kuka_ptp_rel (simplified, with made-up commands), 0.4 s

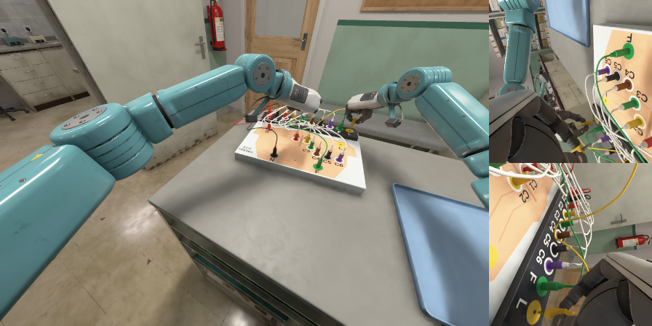R joints 89 42 -50 59 64 -60 -46, 750 -406 98, 39 -38 -84, 73 69 3, 1, tips 17 36 124, 18 57 126, 6 45 62. L joints 105 -1 -77 59 92 -39 -76, 664 -175 177, 76 -33 -56, 40 92 0, 0, tips 15 -36 124, 16 -58 125, 6 -45 63. Torso joints 193. Base. Head 0 43. Camera 202 0 390, 73 0 -68, 0 -100 0

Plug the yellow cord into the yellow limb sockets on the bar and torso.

R: PTP_REL {A1 -1.52, A2 0.70, A3 0.22, A4 1.39, A5 -0.25, A6 1.32, A7 0.83}
R: GRIP(0.0)
